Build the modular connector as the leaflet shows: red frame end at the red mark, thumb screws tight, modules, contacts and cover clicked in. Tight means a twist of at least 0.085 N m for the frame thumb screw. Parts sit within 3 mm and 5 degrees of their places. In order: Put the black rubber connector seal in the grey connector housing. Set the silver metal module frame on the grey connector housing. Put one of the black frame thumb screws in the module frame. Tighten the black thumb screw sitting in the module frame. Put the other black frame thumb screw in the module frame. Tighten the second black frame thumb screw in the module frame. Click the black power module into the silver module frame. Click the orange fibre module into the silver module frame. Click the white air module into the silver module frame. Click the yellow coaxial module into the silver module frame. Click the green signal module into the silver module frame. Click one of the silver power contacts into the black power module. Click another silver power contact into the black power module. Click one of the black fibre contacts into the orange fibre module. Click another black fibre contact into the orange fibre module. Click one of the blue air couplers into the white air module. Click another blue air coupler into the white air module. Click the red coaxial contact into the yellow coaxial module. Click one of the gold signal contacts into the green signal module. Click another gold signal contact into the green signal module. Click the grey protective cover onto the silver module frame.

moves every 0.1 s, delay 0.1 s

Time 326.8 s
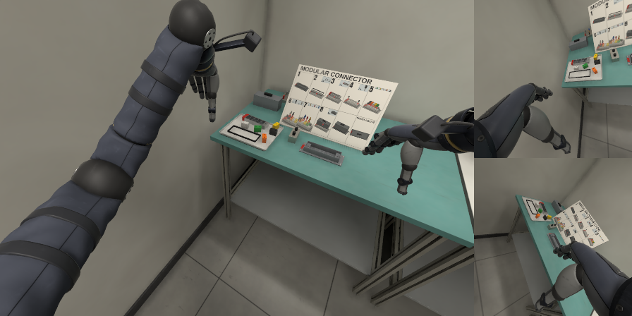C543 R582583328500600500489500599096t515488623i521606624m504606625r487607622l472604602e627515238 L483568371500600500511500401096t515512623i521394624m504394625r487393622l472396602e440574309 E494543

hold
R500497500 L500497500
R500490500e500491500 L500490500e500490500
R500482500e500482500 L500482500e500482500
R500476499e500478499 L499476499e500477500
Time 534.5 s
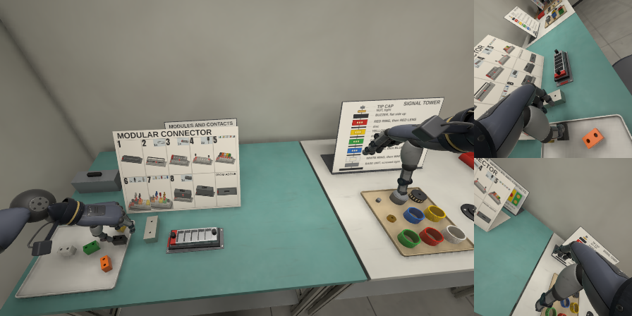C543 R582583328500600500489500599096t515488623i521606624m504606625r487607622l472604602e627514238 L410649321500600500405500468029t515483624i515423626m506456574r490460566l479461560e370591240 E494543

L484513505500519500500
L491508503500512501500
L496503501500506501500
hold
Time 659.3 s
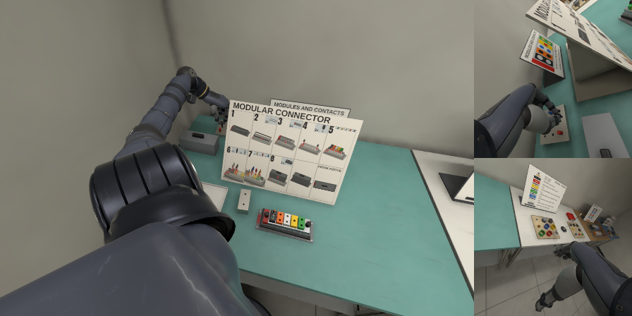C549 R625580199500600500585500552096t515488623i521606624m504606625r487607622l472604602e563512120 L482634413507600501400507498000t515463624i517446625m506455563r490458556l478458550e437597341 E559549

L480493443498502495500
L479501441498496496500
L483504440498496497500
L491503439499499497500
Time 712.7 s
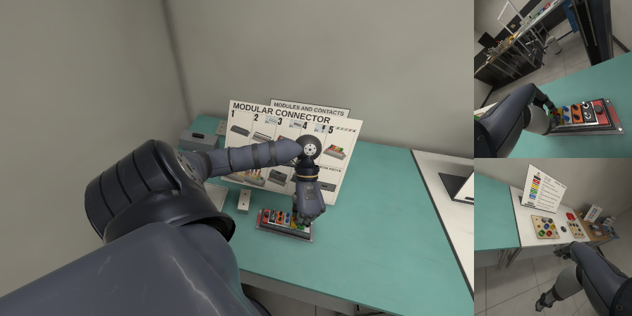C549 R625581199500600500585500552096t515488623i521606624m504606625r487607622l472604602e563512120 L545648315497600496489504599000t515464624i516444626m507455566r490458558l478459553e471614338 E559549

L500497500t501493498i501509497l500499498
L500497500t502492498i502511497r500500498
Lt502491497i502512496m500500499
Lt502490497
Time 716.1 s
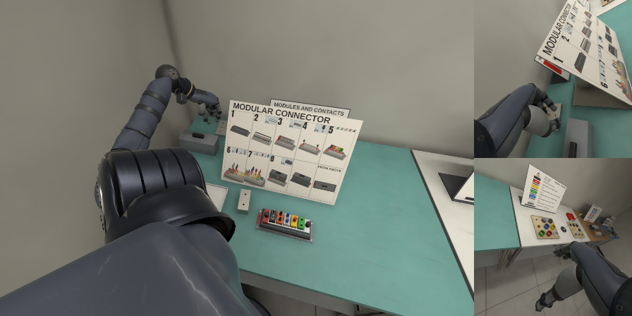C549 R625581199500600500585500552096t515488623i521606624m504606625r487607622l472604602e563512120 L477626411507600499409506460006t515468624i516438625m507457574r490459566l479461560e430599334 E559549

L526518551500487505500
L525522545500488504500
L521526535501490503500
L512530519502494502500
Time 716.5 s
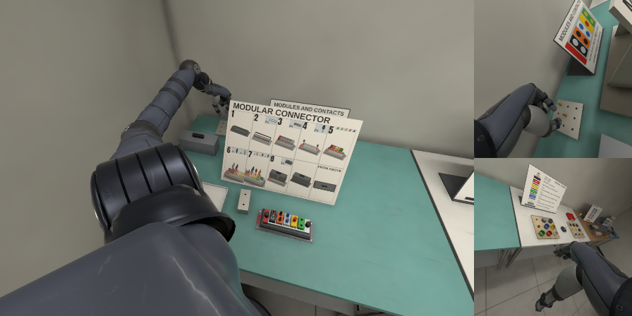C549 R625581199500600500585500552096t515488623i521606624m504606625r487607622l472604602e563512120 L487634432501600499417500444006t515468624i516438625m507457574r490459566l479461560e443592347 E559549

L505532506
L502530500
L501523499
L501514499500500500500
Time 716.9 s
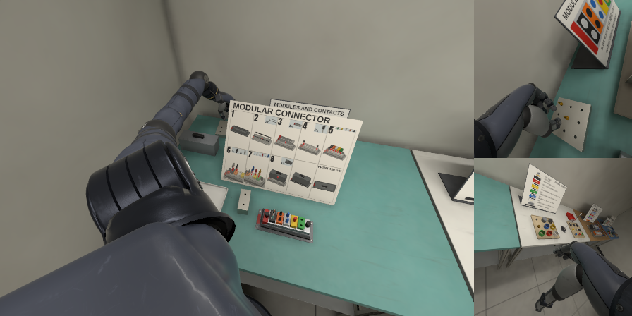C549 R625581199500600500585500552096t515488623i521606624m504606625r487607622l472604602e563512120 L489646435500600500419500441006t515468624i516438625m507457574r490459566l479461560e448596347 E559549

L501506500
hold
hold
L500507500t500499500
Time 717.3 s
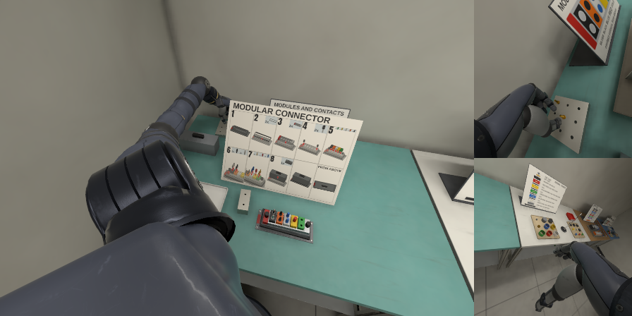C549 R625581199500600500585500552096t515488623i521606624m504606625r487607622l472604602e563512120 L489649435500600500419500441006t515468624i516438625m507457574r490459566l479461560e449596347 E559549

L500514500t500497499i500502499r500500499
L500516500t501493498i501506498m500500498r500500497l500500498
L500513500t500499500i499500500m499500500r500500499l500499500
L500507500t500497500i500502500m500500499r500500499l500500499
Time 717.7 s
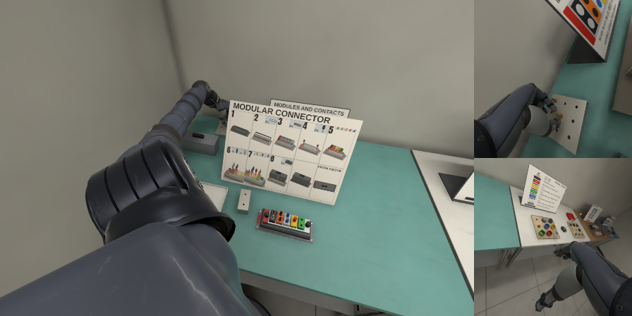C549 R625581199500600500585500552096t515488623i521606624m504606625r487607622l472604602e563512120 L489654435500600500419500441000t516464623i516441624m507457573r490459565l479461559e451598347 E559549

Lt500494499i500506499m500500497r500500497l500500498
Lt500492498i501508498l501500497
Lt499505501i499496501m500500502r500500502l500500502
L500500500t499507502i499494502m500500502r500500502l500500502
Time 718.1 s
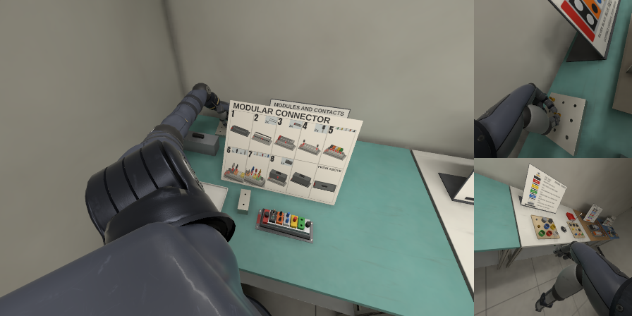C549 R625581199500600500585500552096t515488623i521606624m504606625r487607622l472604602e563512120 L489655435500600500419500441000t515461623i516444624m507457570r490460562l479461557e451598347 E559549

Lt500508502i499494502m500500502r500500502
Lt500498501i500502501m500499502r500500501l500500501
Lt501493500i501506500
Lt500492499i501507499r500500501
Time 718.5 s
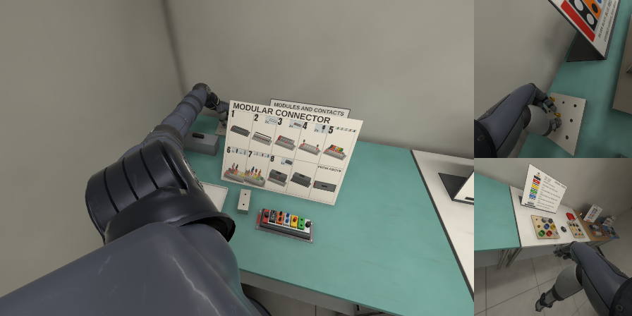C549 R625581199500600500585500552096t515488623i521606624m504606625r487607622l472604602e563512120 L489655435500600500419500441003t515466625i515440626m507456574r490460565l478461559e451598347 E559549

Lt500493499i501507499
Lt500499500i500503500
L500496500t501495498i501506498m500500499r500500499l501500499
L500493500t501490496i501509496m500500497r500500497l501500497
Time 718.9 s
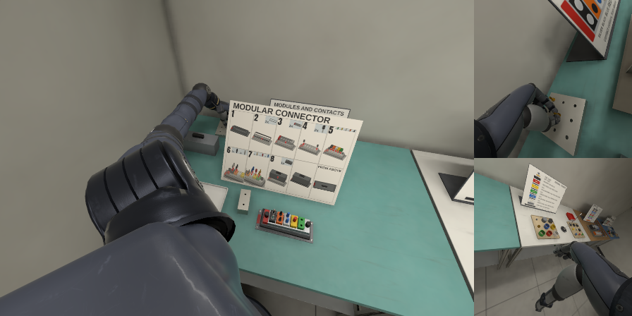C549 R625581199500600500585500552096t515488623i521606624m504606625r487607622l472604602e563512120 L489655435500600500419500441000t515462625i516444626m507456574r490460566l478461560e451598347 E559549

L500489500t501487495i502511495
L500489500t501488496m500500497r500500497l501500497
L499491500m500500497r500500497
Lm500500497r500500497l500500498
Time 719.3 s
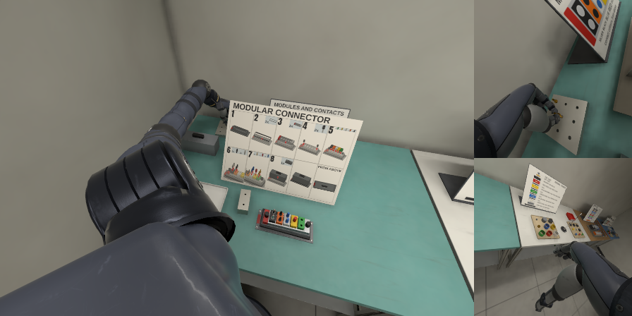C549 R625581199500600500585500552096t515488623i521606624m504606625r487607622l472604602e563512120 L489651435500600500419500441000t515460624i516445625m507456571r490460562l479461556e450597347 E559549

Lm500500497r500500497l500500498
L500500500
Lm500500497r500499497l500499498
hold
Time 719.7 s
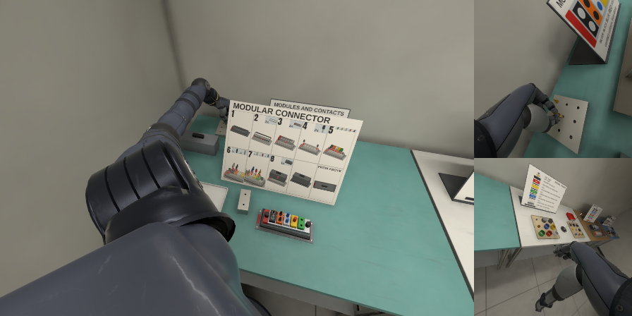C549 R625581199500600500585500552096t515488623i521606624m504606625r487607622l472604602e563512120 L489650435500600500419500441000t515460624i516445625m507456567r490460559l479460553e449597347 E559549

L500497500m500500497l500499498
L500483500m500500497r499499499
L500468499
L498458492499503499500
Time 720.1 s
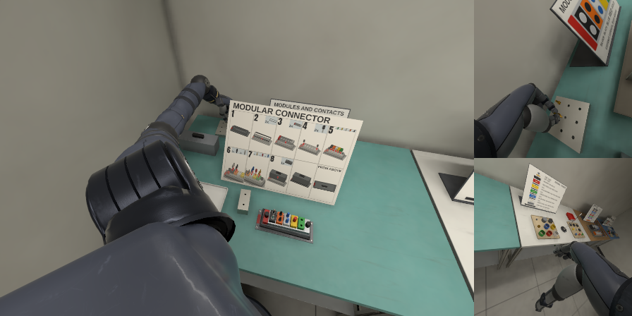C549 R625581199500600500585500552096t515488623i521606624m504606625r487607622l472604602e563512120 L489644435500600500419500441000t515460624i516445625m507456563r490459557l478459552e447595347 E559549

L495457483498507498500t502489496m500499499r500499499l500499499
L490465467497514496500
L485475453497518493500
L482487444498516492500
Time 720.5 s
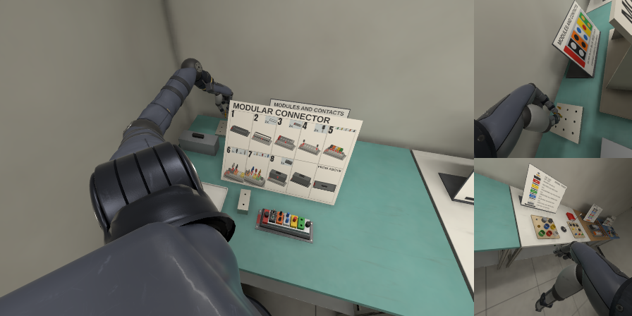C549 R625581199500600500585500552096t515488623i521606624m504606625r487607622l472604602e563512120 L485628422506600497410504456000t515460624i516445625m507455562r490458556l478458551e436594342 E559549

L480495440501512492500
L479500439503510491500
L480502439503509492500
L487501438504512493500
